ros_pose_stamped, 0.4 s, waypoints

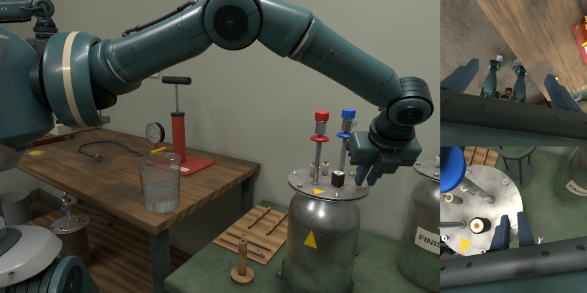R -26 -776 988, 51 -11 -85, -20 -98 1, 14. L 483 29 1176, 0 0 -100, 0 -100 0, 110. Base. Camera -553 -409 1231, 95 -11 -29, -11 -99 0
right_pose: {position: {x: -0.0257, y: -0.7761, z: 0.9882}, orientation: {x: 0.958, y: -0.098, z: 0.269, w: 0.031}}
right_gripper: {position: 0.0141}
left_pose: {position: {x: 0.4826, y: 0.0287, z: 1.1757}, orientation: {x: 1.000, y: 0.000, z: 0.001, w: 0.001}}
left_gripper: {position: 0.1100}
base: {forward: 0.0000, left: 0.0000, turn_left: 0.000}

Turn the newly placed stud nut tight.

right_pose: {position: {x: -0.0409, y: -0.7684, z: 0.9842}, orientation: {x: 0.957, y: -0.098, z: 0.270, w: 0.027}}
left_pose: {position: {x: 0.4839, y: 0.0268, z: 1.1744}, orientation: {x: 1.000, y: 0.000, z: 0.000, w: 0.000}}
base: {forward: 0.0003, left: -0.0003, turn_left: 0.001}
